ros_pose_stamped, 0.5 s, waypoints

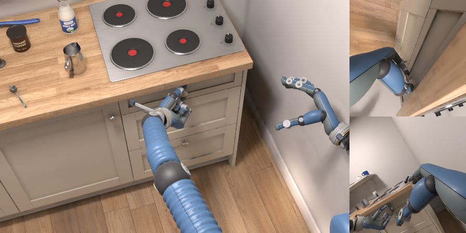R 766 -166 938, 55 79 -26, 82 -46 35, 154, tips 26 -17 196, 37 167 199, 7 168 200, -22 168 194. L 1046 153 793, 70 -71 2, 1 4 100, 22, tips 25 -38 197, 29 -103 198, 11 -71 104, -18 -67 94. Camera -229 520 2385, 59 -15 -80, -29 -96 -3
right_pose: {position: {x: 0.7655, y: -0.1658, z: 0.9385}, orientation: {x: -0.624, y: -0.491, z: -0.582, w: 0.176}}
right_gripper: {position: 0.1536}
right_thumb: {thumb_x: 0.0263, thumb_y: -0.0173, thumb_z: 0.1964}
right_index: {index_x: 0.0371, index_y: 0.1670, index_z: 0.1985}
right_middle: {middle_x: 0.0070, middle_y: 0.1678, middle_z: 0.1996}
right_ring: {ring_x: -0.0221, ring_y: 0.1684, ring_z: 0.1937}
left_pose: {position: {x: 1.0464, y: 0.1533, z: 0.7933}, orientation: {x: 0.643, y: 0.275, z: 0.260, w: 0.666}}
left_gripper: {position: 0.0223}
left_thumb: {thumb_x: 0.0254, thumb_y: -0.0385, thumb_z: 0.1973}
left_index: {index_x: 0.0286, index_y: -0.1026, index_z: 0.1975}
left_middle: {middle_x: 0.0114, middle_y: -0.0708, middle_z: 0.1040}
left_ring: {ring_x: -0.0183, ring_y: -0.0669, ring_z: 0.0938}

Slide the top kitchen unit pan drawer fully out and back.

right_pose: {position: {x: 0.7670, y: -0.1658, z: 0.9377}, orientation: {x: -0.623, y: -0.491, z: -0.582, w: 0.176}}
left_pose: {position: {x: 1.0386, y: 0.1539, z: 0.7925}, orientation: {x: 0.642, y: 0.276, z: 0.264, w: 0.664}}
left_gripper: {position: 0.0485}
left_thumb: {thumb_x: 0.0277, thumb_y: -0.0257, thumb_z: 0.1978}
left_index: {index_x: 0.0251, index_y: -0.1314, index_z: 0.1992}
left_middle: {middle_x: 0.0104, middle_y: -0.0698, middle_z: 0.1183}
left_ring: {ring_x: -0.0182, ring_y: -0.0649, ring_z: 0.1065}
